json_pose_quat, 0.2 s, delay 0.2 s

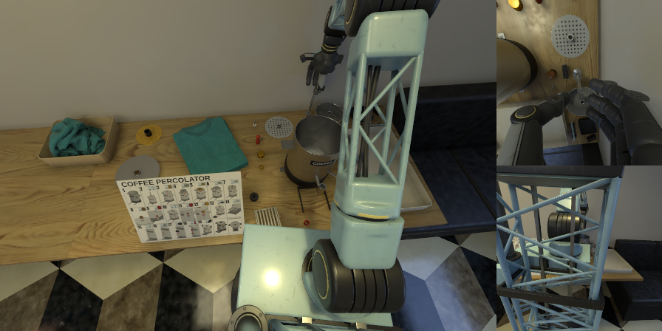R 839 -28 257, 5 1 -100, 100 3 5, 30, tips 0 -28 176, 30 25 178, 0 25 178, -30 25 178. Base. Camera 7 209 925, 50 4 -86, 8 -100 0
{"arm": {"position": [0.839, -0.028, 0.257], "rotation": [0.014, 0.696, 0.717, 0.018], "gripper": 0.030, "thumb": [0.000, -0.028, 0.176], "index": [0.030, 0.025, 0.178], "middle": [0.000, 0.025, 0.178], "ring": [-0.030, 0.025, 0.178]}, "base": [0.000, 0.000, 0.000]}

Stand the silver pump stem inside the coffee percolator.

{"arm": {"position": [0.846, -0.035, 0.241], "rotation": [0.020, 0.706, 0.708, 0.018], "gripper": 0.023, "thumb": [0.000, -0.021, 0.174], "index": [0.030, 0.022, 0.177], "middle": [0.000, 0.022, 0.177], "ring": [-0.030, 0.022, 0.177]}}
